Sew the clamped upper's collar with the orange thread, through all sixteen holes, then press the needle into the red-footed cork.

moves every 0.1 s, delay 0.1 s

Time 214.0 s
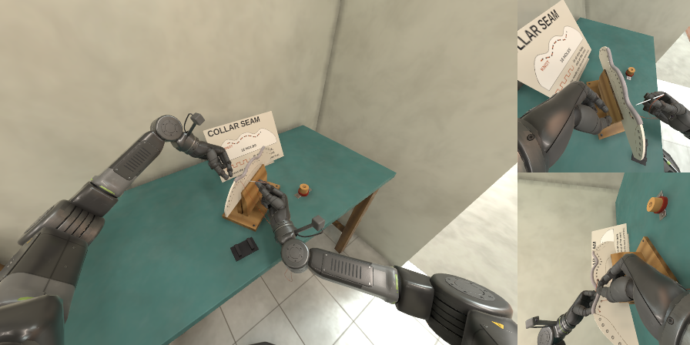C540 R500596355430454554540537584000t515540625i517553626m506543570r490541562l478539557e590599274 L473597368547576455458474413001t515465624i516442626m506456574r490459566l478461559e400579305 E514535

hold
hold
hold
hold
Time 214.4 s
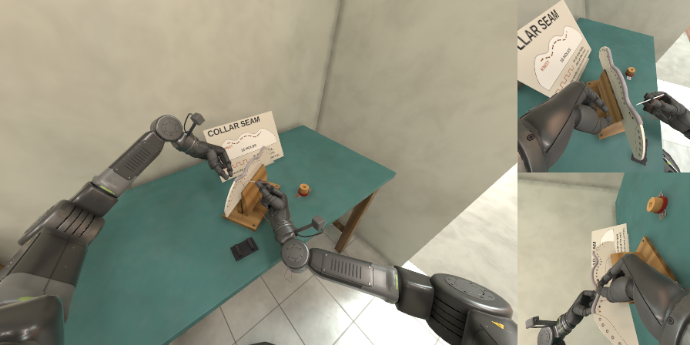C540 R500596355430454554540537584000t515540625i517553626m506543570r490541562l478539557e590599274 L473597368547576455458474413001t515465624i516442626m506456574r490459566l478461559e400579305 E514535

hold
hold
hold
hold
hold
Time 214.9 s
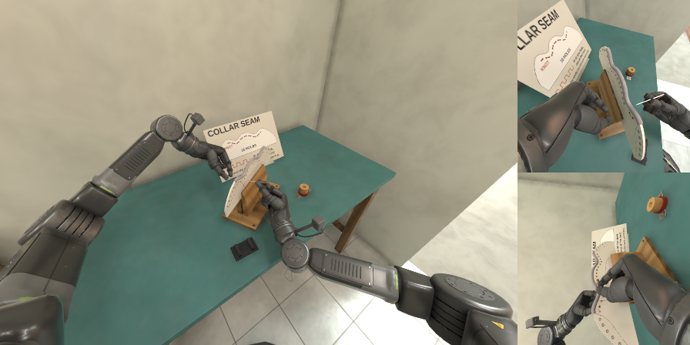C540 R500596355430454554540537584000t515540625i517553626m506543570r490541562l478539557e590599274 L473597368547576455458474413001t515465624i516442626m506456574r490459566l478460559e400579305 E514535

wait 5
R500499499
R497500501
R494502502
R493502502500499501500e492499505
R494501501
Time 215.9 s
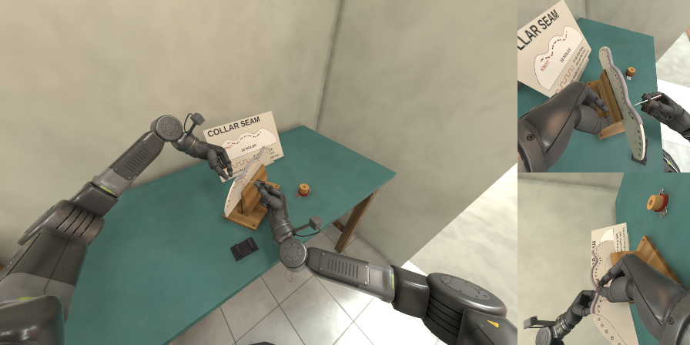C540 R499597355430454554540537584000t515540625i517553626m506543570r490541562l478539557e589599275 L473597368547576455458474413001t515465624i516442626m506456574r490459566l478460559e400579305 E514535

R496500502
R496501501
R496500501
R496500500500500499500
